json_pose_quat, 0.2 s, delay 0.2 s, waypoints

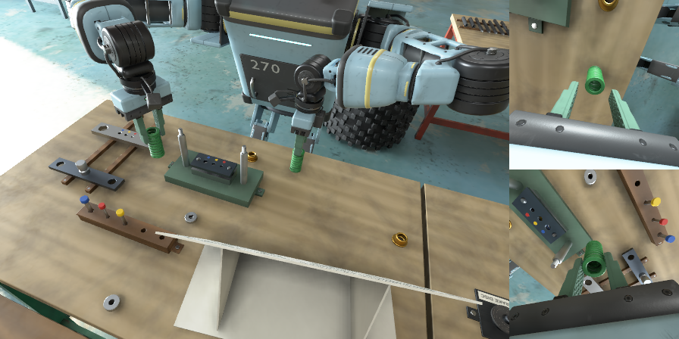R 502 -194 183, 0 0 -100, 93 -38 0, 33. L 300 124 98, 0 0 -100, -100 0 0, 50. Base. Camera 931 205 617, -67 -22 -71, -35 94 4
{"right": {"position": [0.502, -0.194, 0.183], "rotation": [0.002, 0.830, 0.557, 0.002], "gripper": 0.033}, "left": {"position": [0.300, 0.124, 0.098], "rotation": [0.000, -0.706, 0.708, 0.000], "gripper": 0.050}, "base": [0.000, 0.000, 0.000]}

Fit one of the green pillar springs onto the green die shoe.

{"right": {"position": [0.442, -0.174, 0.237], "rotation": [0.000, 0.830, 0.558, -0.002], "gripper": 0.024}, "left": {"position": [0.300, 0.123, 0.098], "rotation": [0.001, -0.706, 0.708, 0.000]}, "base": [0.001, 0.000, 0.000]}
